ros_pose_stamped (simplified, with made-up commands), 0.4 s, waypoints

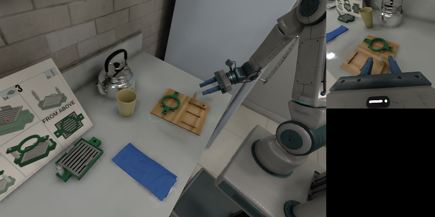R 459 -77 109, 55 60 -58, 74 -67 1, 44. Camera 228 601 646, 37 -58 -73, -73 -67 16
pose: {position: {x: 0.4585, y: -0.0768, z: 0.1090}, orientation: {x: -0.810, y: -0.364, z: -0.422, w: 0.182}}
gripper: {position: 0.0444}

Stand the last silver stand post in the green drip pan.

pose: {position: {x: 0.4816, y: -0.0503, z: 0.0484}, orientation: {x: -0.810, y: -0.364, z: -0.422, w: 0.182}}
